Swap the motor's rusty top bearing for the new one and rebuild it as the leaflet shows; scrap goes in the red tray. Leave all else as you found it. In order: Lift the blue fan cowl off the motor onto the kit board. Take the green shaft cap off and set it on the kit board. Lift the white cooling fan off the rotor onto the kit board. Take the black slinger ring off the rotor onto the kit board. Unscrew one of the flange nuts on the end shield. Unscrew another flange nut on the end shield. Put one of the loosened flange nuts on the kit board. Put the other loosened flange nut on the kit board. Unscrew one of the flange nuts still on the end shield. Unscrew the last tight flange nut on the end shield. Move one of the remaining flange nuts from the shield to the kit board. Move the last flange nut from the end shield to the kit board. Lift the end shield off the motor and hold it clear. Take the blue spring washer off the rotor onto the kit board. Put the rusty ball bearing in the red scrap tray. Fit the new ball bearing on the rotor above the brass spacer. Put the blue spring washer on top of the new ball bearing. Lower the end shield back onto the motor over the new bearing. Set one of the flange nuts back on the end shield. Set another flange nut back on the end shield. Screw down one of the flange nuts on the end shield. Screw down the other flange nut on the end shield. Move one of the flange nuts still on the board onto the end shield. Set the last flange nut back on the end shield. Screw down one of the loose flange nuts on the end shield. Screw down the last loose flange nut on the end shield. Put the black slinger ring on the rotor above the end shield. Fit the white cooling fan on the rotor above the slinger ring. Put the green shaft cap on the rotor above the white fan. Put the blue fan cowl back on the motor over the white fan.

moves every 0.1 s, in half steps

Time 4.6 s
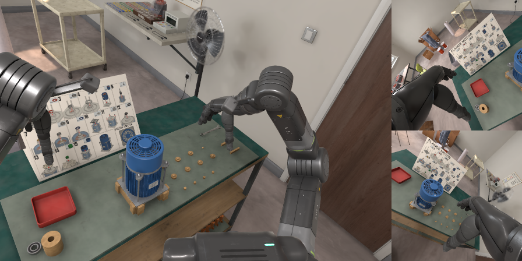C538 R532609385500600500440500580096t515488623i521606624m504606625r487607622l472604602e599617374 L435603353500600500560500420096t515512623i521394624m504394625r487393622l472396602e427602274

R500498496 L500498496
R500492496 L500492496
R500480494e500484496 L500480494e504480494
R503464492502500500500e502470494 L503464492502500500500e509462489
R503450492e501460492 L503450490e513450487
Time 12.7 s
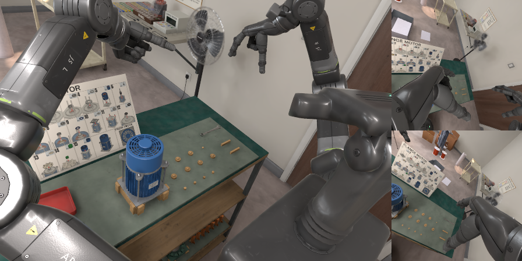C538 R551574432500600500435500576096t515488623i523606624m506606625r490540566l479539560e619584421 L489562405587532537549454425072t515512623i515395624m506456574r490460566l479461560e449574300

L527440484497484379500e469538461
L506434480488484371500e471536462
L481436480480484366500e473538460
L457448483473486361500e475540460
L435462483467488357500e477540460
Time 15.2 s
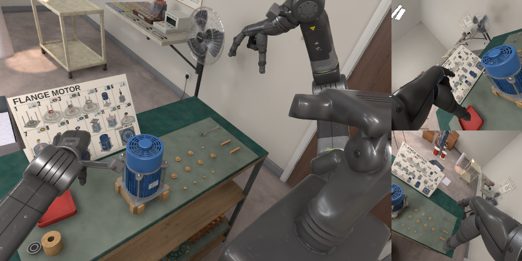C538 R551574432500600500435500576096t515488623i523606624m506606625r490540566l479539560e619584421 L450630368494594534517535408072t515512623i515395624m506456574r490460566l479461560e438606254

hold
L502496500500500500500
hold
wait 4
L500496498
Le498494498
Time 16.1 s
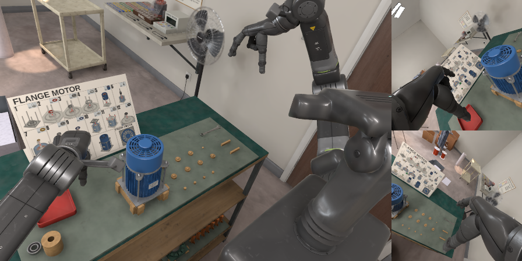C538 R551574432500600500435500576096t515488623i523606624m506606625r490540566l479539560e619584421 L450630368494594534517534408072t515512623i515395624m506456574r490460566l479461560e438606254

hold
hold
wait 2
R500498498
R496500496498500502500
R491502491494500504500
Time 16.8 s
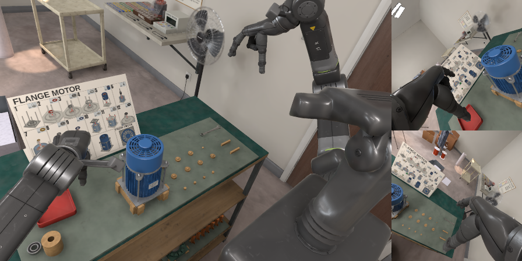C538 R551574431500600500435500576096t515488623i523606624m506606625r490540566l479539560e619584421 L450630368494594534517534408072t515512623i515395624m506456574r490460566l479461560e438605254

R483506487490500505500
R477510480485500507500e498500500
R470514474481500509500e500498498
R464516467477500510500e496500500 L502498498
R459518461471500510500e492500501
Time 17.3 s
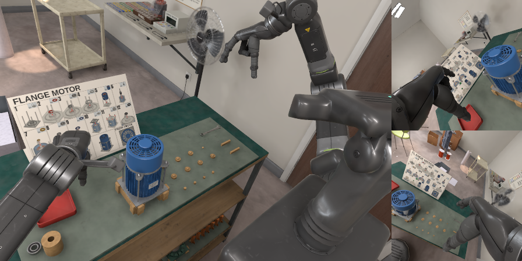C538 R544578426494599486435507576096t515488623i523606624m506606625r490540566l479539560e618584421 L450630368494594534517534408072t515512623i515395624m506456574r490460566l479461560e438606254

R455518454465502511500e490502503
R452520446459504511500e492504503
R451520440453508510500e490504503
R451518434445510508500e492502501
R451514430437514505500e492502501
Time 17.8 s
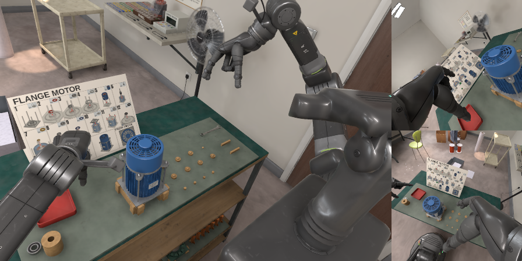C538 R531583410484585450438530572096t515488623i523606624m506606625r490540566l479539560e615584422 L450630368494594534517534408072t515512623i515395624m506456574r490460566l479461560e438606254

R452508426432518503500e488504503
R452502424424522498500e488504503
R454496424418524492500e488504503
R453490428411528485500e488504503
R453484436406532477500e486504503
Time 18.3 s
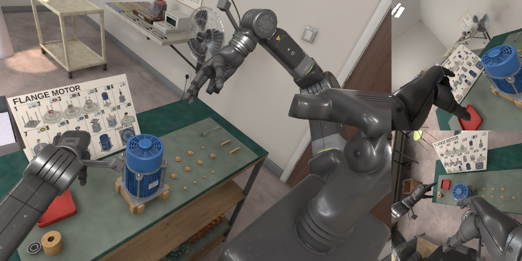C538 R519582391474544414450570551096t515488623i523606624m506606625r490540566l479539560e612585423 L450630368494594534517534408072t515512623i515395624m506456574r490460566l479461560e438605254

R450478446400536468500e486506503
R449474458397538460500e486506503
R446474474393540451500e488506503
R443480489390540443500e486506503
R439486505385540433500e482512505
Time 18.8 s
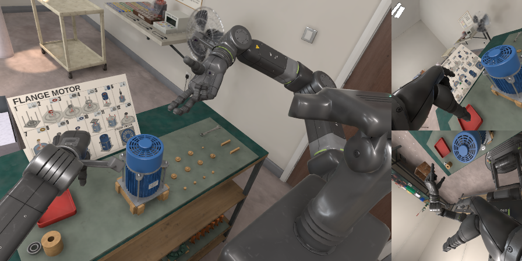C538 R502573381441472424493595471096t515488623i523606624m506606625r490540566l479539560e608586423 L450630368494594534517534408072t515512623i515395624m506456574r490460566l479461560e438605254

R436496521381538426500e480512504
R433510535380536422500e484508503
R432526547378536418500e484508503
R433544555376534416500e486510503
R439562561374532414500e484510503
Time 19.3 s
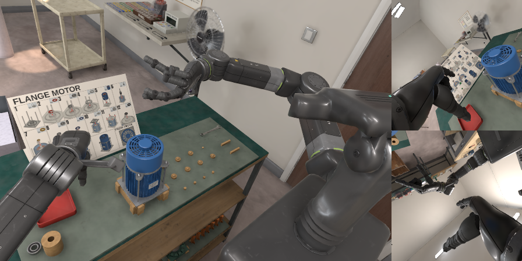C538 R483578392403480484514512402096t515488623i523606624m506606625r490540566l479539560e603588424 L450630368494594534517534408072t515512623i515395624m506456574r490460566l479461560e438605254

R443578564372534414500e482510503
R449590562370538416500e484506501
R453604559370542418500e480506500
R462608549380546420500
R471598534397546428500
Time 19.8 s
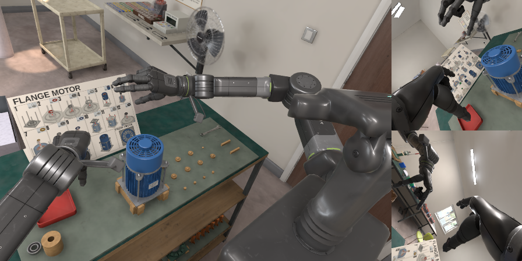C538 R469605408414551500456425451096t515488623i523606624m506606625r490540566l479539560e598589424 L450630368494594534517534408072t515512623i515395624m506456574r490460566l479461560e438605254

R480582519421546438500
R488564503442542445500
R495548492462536453500
R499530484475532458500
R505522482485528463500
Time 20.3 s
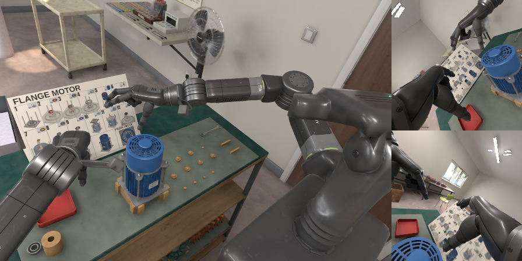C538 R467623409445583491416446510096t515488623i523606624m506606625r490540566l479539560e591588423 L450630368494594534517534408072t515512623i515395624m506456574r490460566l479461560e438605254

R512514481491524465500e477486492
R516510479495522467500e477488492
R520508479497520468500e477490492
R522502480498520472500e477486490
R526502480500518474500e479492492
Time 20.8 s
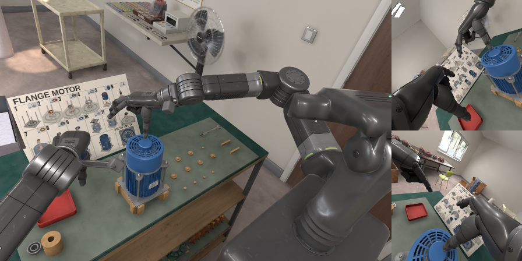C538 R471627404469595494409473530096t515488623i523606624m506606625r490540566l479539560e585585421 L450630368494594534517534408072t515512623i515395624m506456574r490460566l479461560e438605254

R527500482500518474500e483490493
R527500482500516476500e481492492
R527498484502514478500e483492493
R527498486503512482500e485492493
R525496488503510484500e489492493
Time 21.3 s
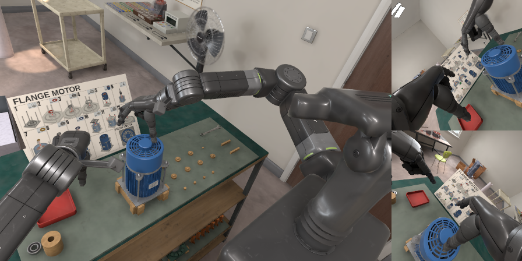C538 R478627400488599498410490542096t515488623i523606624m506606625r490540566l479539560e581583419 L450630368494594534517534408072t515512623i515395624m506456574r490460566l479461560e438605254

R525496490501510486500e489492493
R521496492501508488500e488496495
R519494491501506490500e490496495
R515496493501504492500e492500497
R512496495500504494500
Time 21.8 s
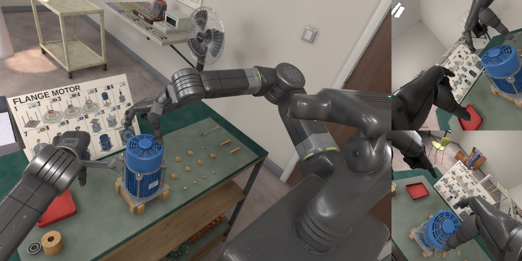C538 R483627398498600499413499548096t515488623i523606624m506606625r490540566l479539560e579582418 L450630368494594534517534408072t515512623i515395624m506456574r490460566l479461560e438606254

hold
hold
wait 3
R504498500
R506496500
hold
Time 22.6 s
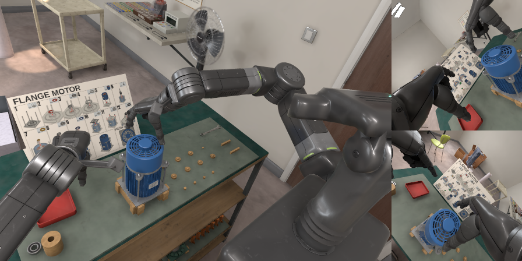C538 R484626398500600500413500549096t515488623i523606624m506606625r490540566l479539560e579582418 L450630368494594534517534408072t515512623i515395624m506456574r490460566l479461560e438605254

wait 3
Ri500498501
Rt500506501i500491501m500494500
Rt500511501i500486501m500488500
Rt500511501i501488500m500488500
Rt500513500i501490500m500488500
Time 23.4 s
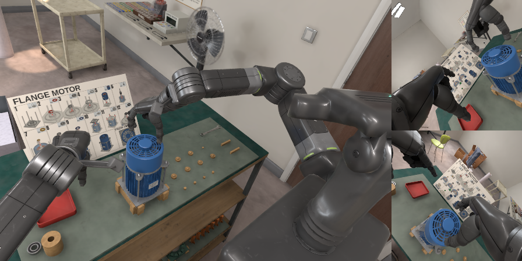C538 R484626398500600500413500549079t515499624i524591625m506595625r490540566l479539560e579582418 L450630368494594534517534408072t515512623i515395624m506456574r490460566l479461560e438605254

Rt500513500i500496500m500488500
Rt500506500i500495500m500494500
Rt500505500i500496500m500495500
Rt499500500i500501500m501500500
Rt500509500i500498500m500496500r500500499l500500499
Rt500502500m500498500r500501500
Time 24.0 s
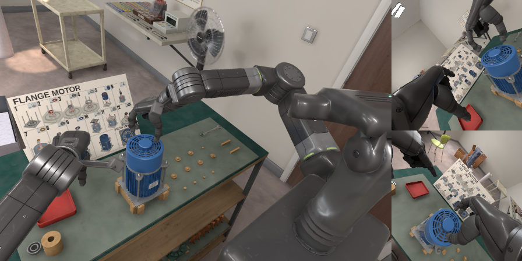C538 R484626398500600500413500549061t515510624i524586626m506585625r490540566l479539560e579582418 L450630368494594534517534408072t515512623i515395624m506456574r490460566l479461560e438605254

Rt501508500i500495500m500495500r500501499
Rt500497500i500499500m501500500r500500501
R504506500m500501500
R504520500502500500500t500496500
R504534500
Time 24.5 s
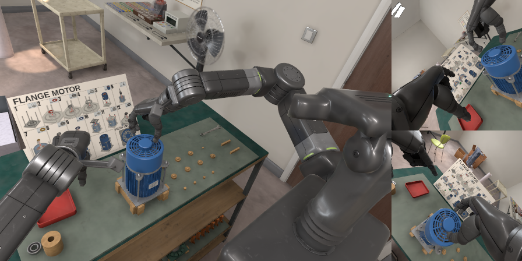C538 R484628398500600500413500549058t515511624i524583626m506583625r490540566l479539559e579583418 L450630368494594534517534408072t515512623i515395624m506456574r490460566l479461560e438605254

R504540500
R506538500
R506528500500500500500
R504516500
hold
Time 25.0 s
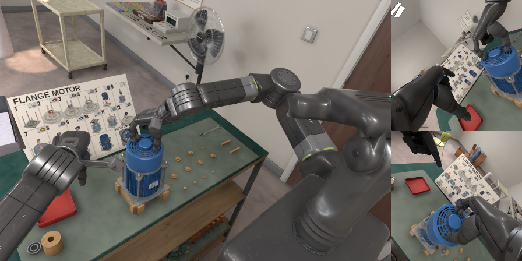C538 R485637398500600500413500549058t515510624i524583626m506583625r490540567l479539559e578587420 L450630368494594534517534408072t515512623i515395624m506456574r490460566l479461560e438605254

hold
hold
Rt500501500m500499500
Rt500505500i500495500m500495500
R504498498
Rt500505500m500495500
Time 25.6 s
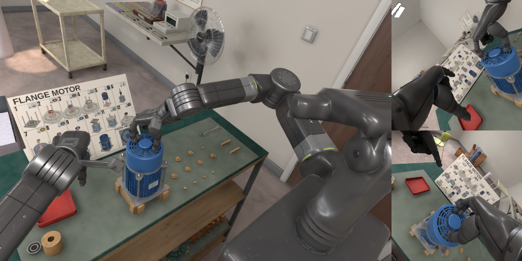C538 R485637398500600500413500549051t515513624i524580626m506579625r490540567l479539559e578587420 L450630368494594534517534408072t515512623i515395624m506456574r490460566l479461560e438605254

Rt500505500i500495500m500495500
Rt500504500i500495500m500495500
Rt500504500i500495500m500495500
Rt500504500i500494500m500495500
Rt500504500i500494500m500495500
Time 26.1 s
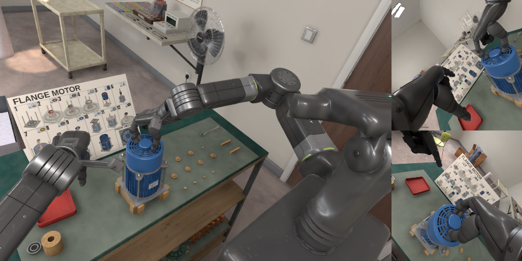C538 R485637398500600500413500549040t515518625i524573626m506573626r490540567l479539559e578587420 L450630368494594534517534408072t515512623i515395624m506456574r490460566l479461560e438605254

Rt500505500i500494500m501500500
R504500500t500505500i500497500m500501500
Rt500504499i499496499m500497499r500500499
Rt501515497i499491498m500491498r500500497l500501498
Rt502525493i498485496m500486496l501500497
Rt502528492i498484496m499485495r500500497l501501497
Rt502529492i498483496m499485495r500500497l501501498
Rr500500497l501500498
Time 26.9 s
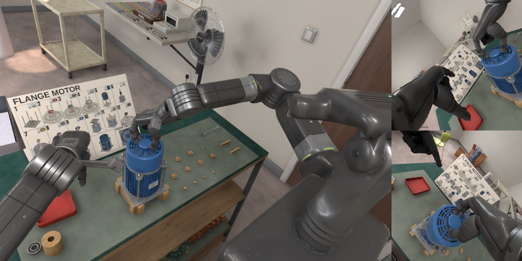C538 R484637398500600500413500549034t515522624i524570626m506571625r490540563l479540556e578587420 L450630368494594534517534408072t515512623i515395624m506456574r490460566l479461560e438605254

Rr500500497l500500498
Rt502528491r500500497l500500498
hold
Rr500501497l500501498
hold
hold
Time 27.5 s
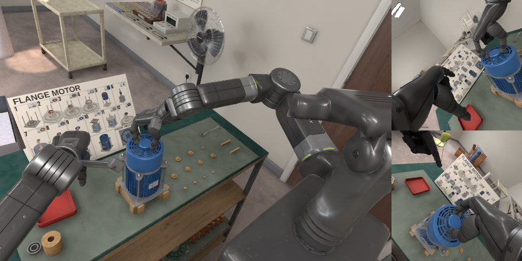C538 R484637398500600500413500549034t515522624i524570626m506571625r490541558l478541552e578587420 L450630368494594534517534408072t515512623i515395624m506456574r490460566l479461560e438605254

R504496500r500501499l500501499
R504492500
R504486500
R504482500r499501499
R504476500
R504470500
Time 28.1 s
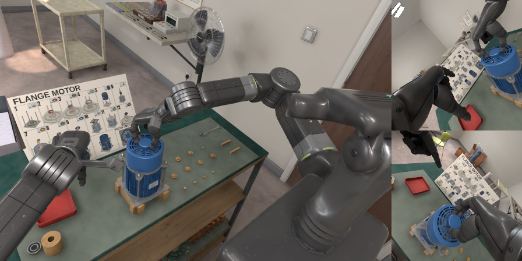C538 R485635398500600500413500549034t515522624i524570626m506571625r490542556l478542551e579586420 L450630368494594534517534408072t515512623i515395624m506456574r490460566l479461560e438605254

R502472498t502525493i498486496m500487496r500501499l500500499
R500470498t501520495i498488497m500489497
R500460498t502523494i498487496m500488496
R502452500t502526493i498486496m500487495e501472490
R504450500500500500500t503529491i498484495m499485494
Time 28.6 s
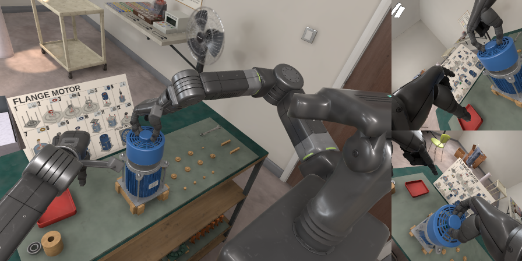C538 R484627398500600500413500549034t515521624i524570626m506571626r490543556l478542550e579582418 L450630368494594534517534408072t515512623i515395624m506456574r490460566l479461560e438605254

R504456498i498485496m499486495
R504472498
hold
hold
hold
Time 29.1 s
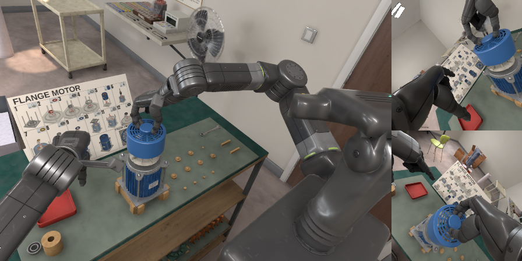C538 R484621398500600500413500549034t515521624i524570626m506571625r490543556l478542550e579579417 L450630368494594534517534408072t515512623i515395624m506456574r490460566l479461560e438605254

hold
hold
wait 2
R501486518500498500500
R497478540500494500500
R495476568500490500500
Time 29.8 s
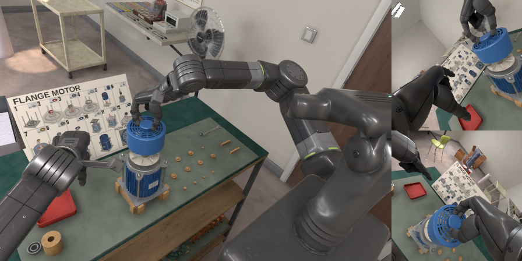C538 R484619401501600500412500548034t515521624i524570626m506571625r490543556l478542550e580580418 L450630368494594534517534408072t515512623i515395624m506456574r490460566l479461560e438605254

R491484586500488500500
R490496600500486502500
R488512601500484502500e503528510
R491536594500484500500
R494558578502482500500
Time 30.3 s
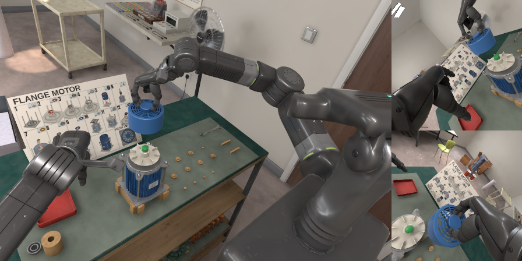C538 R480621425501600500407501536034t515521624i524570626m506571625r490543556l478542550e581587420 L450630368494594534517534408072t515512623i515395624m506456574r490460566l479461560e438606254

R496580556502482502500
R499592538500484502500
R500602524500486500500
R501602518500488500500e502552506
R501602516502486502500
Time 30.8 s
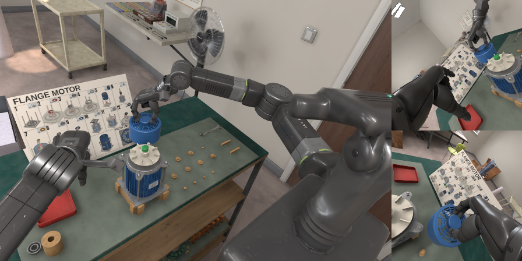C538 R479646435501600500403501523034t515521624i524570626m506571625r490543556l478542550e581602423 L450630368494594534517534408072t515512623i515395624m506456574r490460566l479461560e438605254

R501602516502486502500
R501602516500486500500
R501596514500486500500
R501582512500488500500
R501568508500492502500e488536495
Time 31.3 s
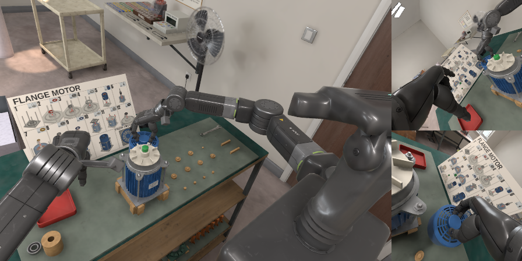C538 R479671440501600500401501510034t515521624i524570626m506571625r490543556l478542550e579617423 L450630368494594534517534408072t515512623i515395624m506456574r490460566l479461560e438605254

R502548504500496502500
R502530500
R502514498
hold
hold
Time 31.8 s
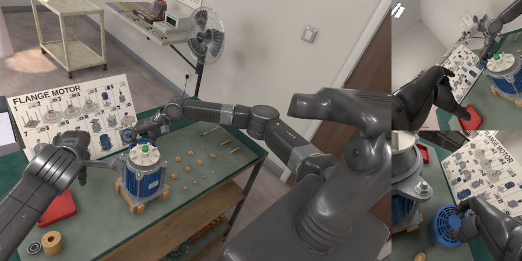C538 R479680440500600500400500508034t515521624i524570626m506571625r490543556l478542550e578621422 L450630368494594534517534408072t515512623i515395624m506456574r490460566l479461560e438605254

hold
Rt501516497i499491498m500492498
Rt500502500i500499500m500499500
R502494500t500499500i500501500m500501500
R502490500t500499500i500502500m500502500
R502474498t500499500i500502500m500502500
R504454494t500498500i500503500m500503500
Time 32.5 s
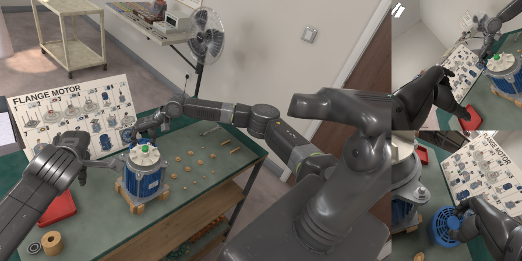C538 R478676440500600500400500508039t515518625i524572626m506573626r490543556l478542550e578620422 L450630368494594534517534408072t515512623i515395624m506456574r490460566l479461560e438605254

R506430480500508500500t500494500i500508500m500507500r500499502l500499501
R509414467500518500500i500508500r500498506l501498505
R510400455500522500500r500499504l501499504e517430507
R510396449500524498500r500498504l501499506
R508396444500524500500r500499505
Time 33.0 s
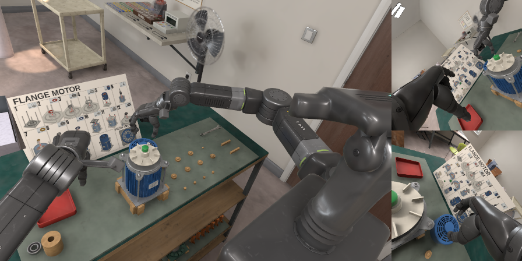C538 R480653430500600501403500525052t515513625i524580626m506580626r490540561l479540556e582605424 L450630368494594534517534408072t515512623i515395624m506456574r490460566l479461560e438605254

R509400440500524500500l500499504
R513408433500526500500r500501503l500500502
R514420421498530500500t500501500r500500502
R516444405498528500500r500500501e485446485
R516468397500526498500e477452482
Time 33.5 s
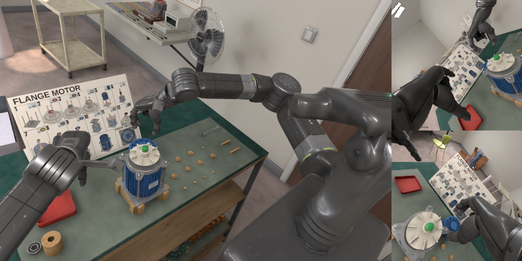C538 R483634410500600500412499547052t515513625i524580626m506580626r490540566l478539559e582591422 L450630368494594534517534408072t515512623i515395624m506456574r490460566l479461560e438605254

R515500409500522498500e473470484
R511524431500520500500
R509538463498512500500
R507534487
R504520498
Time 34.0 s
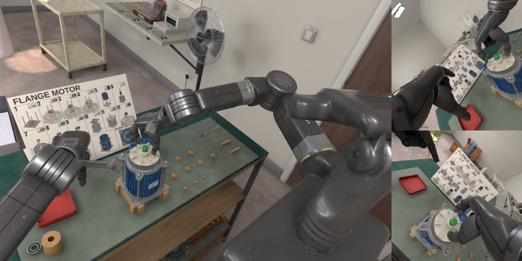C538 R485641398500600500418500557052t515513625i524580626m506580626r490540566l478539559e577589420 L450630368494594534517534408072t515512623i515395624m506456574r490460566l479461560e438605254

R504508498500500500500
hold
hold
hold
hold
Rt500503500i500496500m501496500
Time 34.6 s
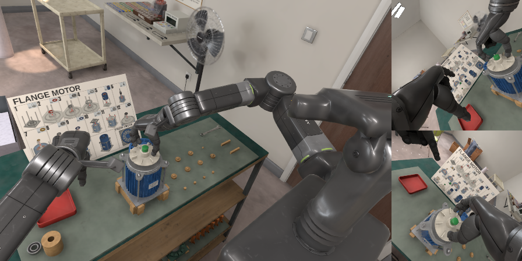C538 R485641398500600500418500557052t515513625i524580626m506580626r490540566l478539559e576589420 L450630368494594534517534408072t515512623i515395624m506456574r490460566l479461560e438605254

Rt500505500i500494500m501494500
Rt500505500
Rt500505500i500493500m500494500
Rt500504500i500493500m500494500
Rt500504500i500493500m500494500
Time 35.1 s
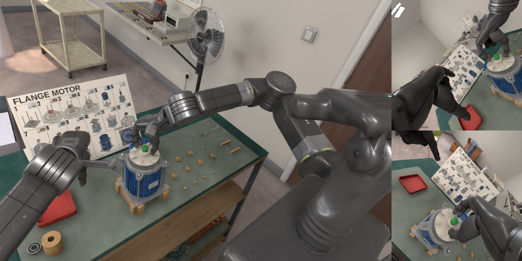C538 R485641398500600500418500557036t515520625i524571626m507571626r490540566l478539559e576590420 L450630368494594534517534408072t515512623i515395624m506456574r490460566l479461560e438605254

Rt500505500i500493500m500494500
Rt500505500i500493500m500494500
Rt500505500i499493500m500494500
Rt500505500i499493500m500494500
Rt500506500i500493500m500494500
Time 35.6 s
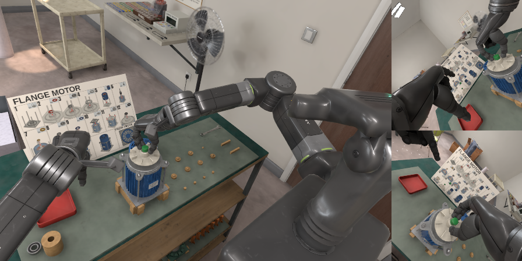C538 R485641398500600500418500557020t515526625i524561626m507562626r490540566l478539559e576589420 L450630368494594534517534408072t515512623i515395624m506456574r490460566l479461560e438605254

Rt500506499i500498499m500494499
Rt500506500m500499499
Rt500507498i499494498m499496498
Rt501517495i498488497m499490496r500501498l501500498
Rt502525490i497483494m499485493r500500497
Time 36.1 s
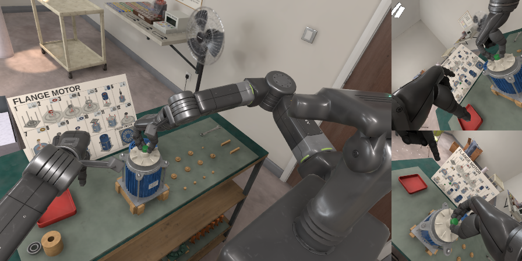C538 R485641398500600500418500557012t515531624i524558626m506559626r490540565l478539559e576589420 L450630368494594534517534408072t515512623i515395624m506456574r490460566l479461560e438605254

R502496500t503525490l501500497
R502492500t503526490i497485494m499486493r500500497
R504488500t503527489m499485493r500500497l501500498
R504484500t503528488i496485494l500500498
R502480498t503529488m499484492r500500497l500500498
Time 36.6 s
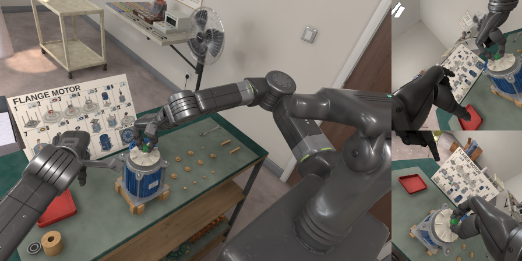C538 R485640398500600500418500557010t515532624i525556626m507559626r490540561l479540555e577589420 L450630368494594534517534408072t515512623i515395624m506456574r490460566l479461560e438605254

R504482498i496484494l500500498
R502484498r500501497l500501498
R502486500
R502490500
Rt505529488i495487494r500501499l500501499
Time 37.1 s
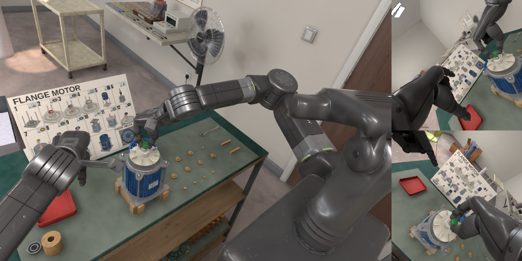C538 R485637398500600500418500557010t514532624i526554626m509559626r490541558l479541552e576588419 L450630368494594534517534408072t515512623i515395624m506456574r490460566l479461560e438605254

R504496500
hold
Ri495486494r499501499l500501499
hold
hold
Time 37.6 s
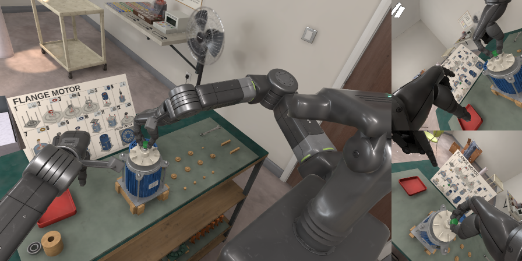C538 R485636398500600500418500557010t515532624i525555626m509559626r490542556l478542551e577587419 L450630368494594534517534408072t515512623i515395624m506456574r490460566l479461560e438605254

R515490515t505527489i495487494m497485492r500501499
R527484534t505522492i496489496m497488494
R544488558t505519494i497491496m497489495e557500517
R554504572t504516495i498491497m498491496e569510519
R558530579t502514496i498491497m499492497e575528522
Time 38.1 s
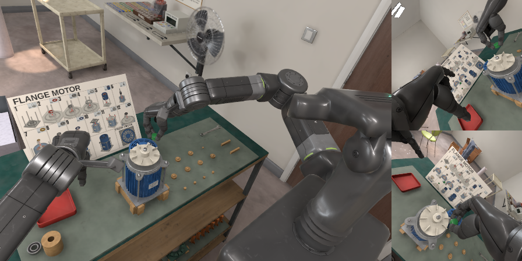C538 R492635408500600501418500557011t518531625i524556626m507557625r490543556l478542551e587588422 L450630368494594534517534408072t515512623i515395624m506456574r490460566l479461560e438605254

R554554572t500513496i498492497m499494497e567540519
R549570566t499512497m499495498e559540515
R545576562t499512497i498493497e555546512
R544580558t499511497e548544508
R544582558i498494498m500496498 Le500496500
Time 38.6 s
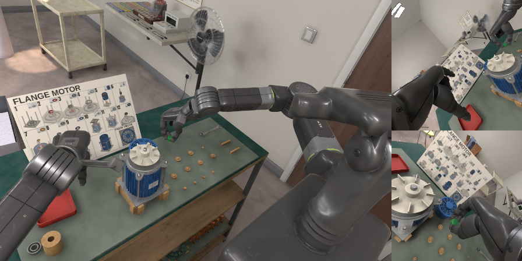C538 R504653426500600500418500557011t517530625i524556626m506557625r490543556l478542551e602599426 L450630368494594534517534408072t515512623i515395624m506456574r490460566l479461560e438605254

R544582558
R542578557t500511497
R544586558
R542580557i499494498
R542580555t500510497
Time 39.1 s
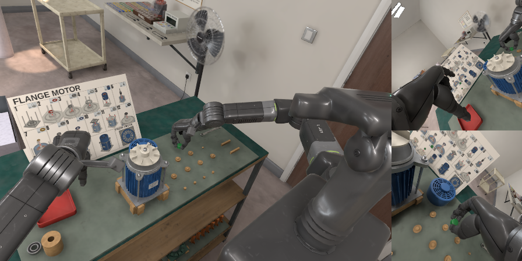C538 R514674441500600500418500557012t516530625i524556626m506558625r490543556l478542551e612609426 L450630368494594534517534408072t515512623i515395624m506456574r490460566l479461560e438605254

R538578551
R529572538
R522564526
R511548511
R504532502
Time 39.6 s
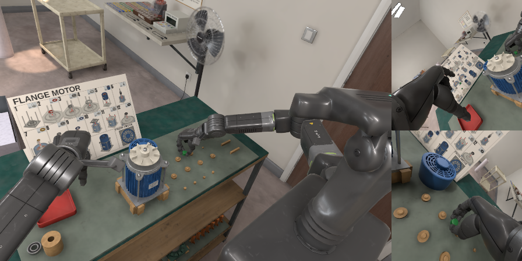C538 R521693450500600500418500557012t516530624i525556626m506558625r490543556l478542551e615617426 L450630368494594534517534408072t515512623i515395624m506456574r490460566l479461560e438605254

R500516498
hold
hold
hold
hold
